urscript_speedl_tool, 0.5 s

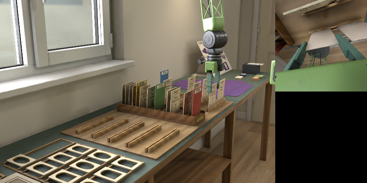R 367 371 1532, 0 100 0, 56 0 83, 89. Camera 489, 0 24 97, 100 2 0

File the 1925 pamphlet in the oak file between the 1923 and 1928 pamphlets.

speedl(in_tool([0.010, -0.012, -0.128, 0.00, 0.00, 0.00]), a=5)
rq_move(42)
